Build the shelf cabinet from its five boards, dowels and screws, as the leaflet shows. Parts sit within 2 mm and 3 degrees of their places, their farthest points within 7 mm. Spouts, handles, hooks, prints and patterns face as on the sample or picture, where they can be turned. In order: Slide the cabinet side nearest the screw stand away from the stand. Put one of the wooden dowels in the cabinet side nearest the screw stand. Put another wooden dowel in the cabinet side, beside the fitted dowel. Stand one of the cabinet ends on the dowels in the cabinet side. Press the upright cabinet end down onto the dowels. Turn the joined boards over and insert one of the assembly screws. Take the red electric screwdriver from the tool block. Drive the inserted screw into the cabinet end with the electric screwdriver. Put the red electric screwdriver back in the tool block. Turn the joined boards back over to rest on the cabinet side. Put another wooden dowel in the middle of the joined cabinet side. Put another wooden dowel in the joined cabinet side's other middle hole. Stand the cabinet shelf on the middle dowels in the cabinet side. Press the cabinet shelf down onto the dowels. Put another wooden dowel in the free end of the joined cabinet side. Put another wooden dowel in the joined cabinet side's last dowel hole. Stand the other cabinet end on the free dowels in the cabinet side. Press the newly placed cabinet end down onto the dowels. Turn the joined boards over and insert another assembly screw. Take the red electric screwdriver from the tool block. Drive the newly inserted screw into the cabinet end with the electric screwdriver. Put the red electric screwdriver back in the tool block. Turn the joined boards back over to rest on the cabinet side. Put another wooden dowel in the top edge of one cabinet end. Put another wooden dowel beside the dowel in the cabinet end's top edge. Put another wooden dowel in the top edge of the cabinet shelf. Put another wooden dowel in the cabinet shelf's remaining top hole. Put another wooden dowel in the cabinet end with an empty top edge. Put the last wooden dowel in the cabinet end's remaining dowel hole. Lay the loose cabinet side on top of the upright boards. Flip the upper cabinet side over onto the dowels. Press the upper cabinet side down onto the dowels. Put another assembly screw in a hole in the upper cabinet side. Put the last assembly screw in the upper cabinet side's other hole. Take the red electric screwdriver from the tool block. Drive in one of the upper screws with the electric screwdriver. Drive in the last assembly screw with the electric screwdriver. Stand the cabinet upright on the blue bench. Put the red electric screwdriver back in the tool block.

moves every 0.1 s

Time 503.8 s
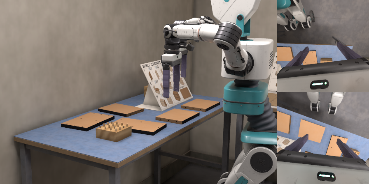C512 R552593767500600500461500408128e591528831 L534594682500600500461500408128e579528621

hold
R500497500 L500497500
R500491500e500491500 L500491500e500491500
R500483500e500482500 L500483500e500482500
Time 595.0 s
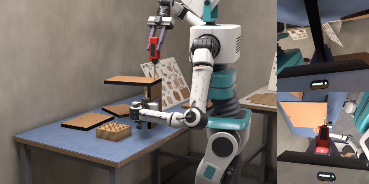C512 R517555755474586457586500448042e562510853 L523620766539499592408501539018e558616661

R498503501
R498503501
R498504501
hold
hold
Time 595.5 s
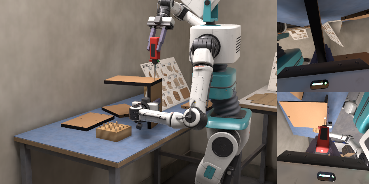C512 R517555755474586457586501449042e562510853 L523620766540499592408501540018e558616661

R498505501
hold
R498506501
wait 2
R497507501
hold
R498508501
R498508501
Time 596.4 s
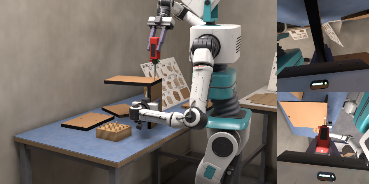C512 R517555755474586457586501449042e562510853 L523620766540498592408501540018e558616661

hold
R497509501
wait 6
R499503501500503500500
R500497500500501500500
R500488500e504491498
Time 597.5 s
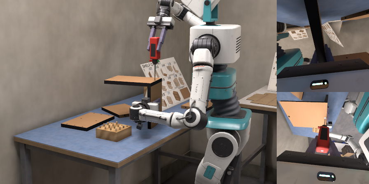C512 R517555755474586457586500449042e562511853 L523620766540499592408501540018e558616661

R500480501500504500500
R499475503499509499500
R497475508500513496500
R495494518501516492500
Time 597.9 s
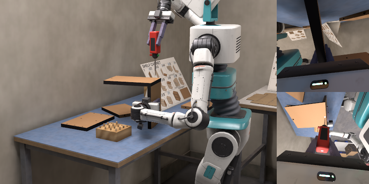C512 R517548756472587459582499442042e564505851 L522620766536499593407501536018e560616660

R491504526501522488500
R490508530501526486500
R490508531502527486500e505493498
R490508532503527487500e505492497
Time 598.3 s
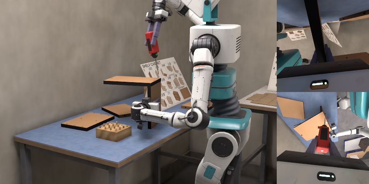C512 R512550769478593471551486415042e566503851 L522620766536499593407501536018e559616660

R491507531503528487500e502494497
R490507531503528488500e500495496
R490507531504528489500e500495495
R490507531504529490500e500495494
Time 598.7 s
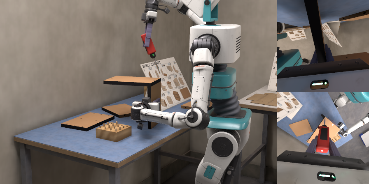C512 R508554783486598484508484402042e566501850 L522620766536499593407501536018e559616660

R490506532505529491500e499495494
R490506532506529492500e497496493
R490506531506530492500e496496491
R490506531507530493500e496496491
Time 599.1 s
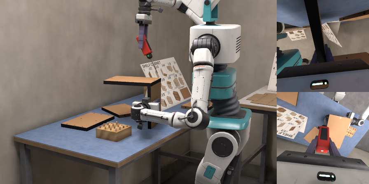C512 R504557795493600495467493406042e565500847 L522620766536499593407501536018e559616660

R491506531507529495500e495497491
R491506531508529496500e494498490
R490506531509529496500e492499488
R490506531509529497500e491500488
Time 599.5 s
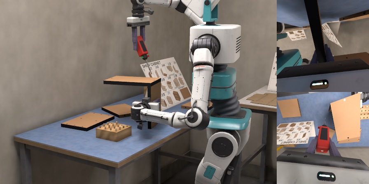C512 R500560809502600507428507430042e562499842 L522620766536499593407501536018e559616660

R490506531510529498500e491501488
R490506531511529500500e490502488
R490506531512529501500e489504488
R490505531512529501500e488506487
